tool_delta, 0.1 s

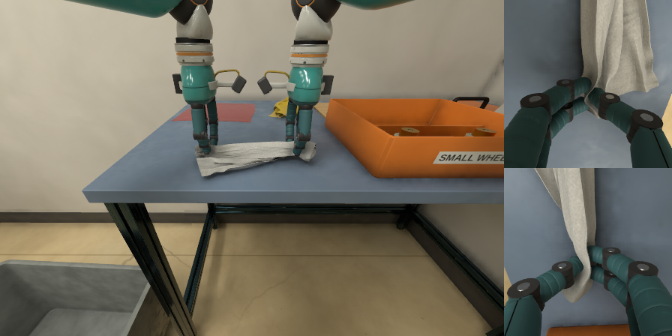R 93 167 357, 0 100 1, 1 -1 100, 1, tips 0 -12 146, 12 5 147, -12 6 147. L -94 165 357, 0 100 0, 0 0 -100, 0, tips 0 9 147, 12 -5 148, -12 -5 147. Base. Head 0 32. Camera 199, 0 53 85, 100 0 0

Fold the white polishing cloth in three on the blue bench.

R500500500500500500520t500491499i500515499m500514499 L500500500t500487494i500511495m500509496 B500500500 E501500
